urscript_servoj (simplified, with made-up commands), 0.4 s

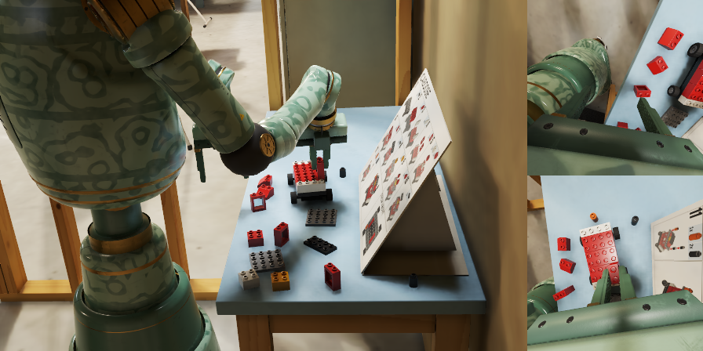R joints 30 2 -40 80 58 -99 0, 458 8 829, 12 31 -94, 94 -35 0, 15. L joints 36 24 -81 117 76 -121 16, 249 56 835, 0 0 -100, 94 -34 0, 83. Torso joints 400. Base. Camera -141 -1210 1440, 32 85 -42, 92 -39 -8
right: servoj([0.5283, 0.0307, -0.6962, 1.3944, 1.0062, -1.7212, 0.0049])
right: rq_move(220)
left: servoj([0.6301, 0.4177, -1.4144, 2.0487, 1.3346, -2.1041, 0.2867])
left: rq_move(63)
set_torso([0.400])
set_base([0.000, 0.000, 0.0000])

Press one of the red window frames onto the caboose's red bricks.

right: servoj([0.5275, 0.0315, -0.6995, 1.3668, 0.9942, -1.6883, -0.0201])
right: rq_move(254)
left: servoj([0.6309, 0.4173, -1.4135, 2.0470, 1.3357, -2.1033, 0.2849])
